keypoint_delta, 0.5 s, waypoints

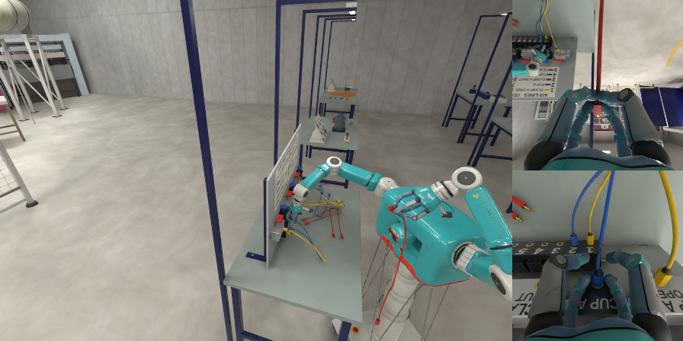R 206 1020 1222, -16 99 5, -90 -13 -42, 36, tips 0 -25 124, 25 0 123, 0 24 123, -25 0 123. L 476 548 683, -65 73 21, 27 48 -83, 11, tips 0 8 120, 8 0 121, 0 -17 123, -16 0 123. Base. Camera 1230, -1 48 88, 100 2 0

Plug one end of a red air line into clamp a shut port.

R499500500505501502497500498t500500500i501500500m500501500r500500501 L500500500496495509502505491t500476480i464500464m500540464r540500465 B500500500
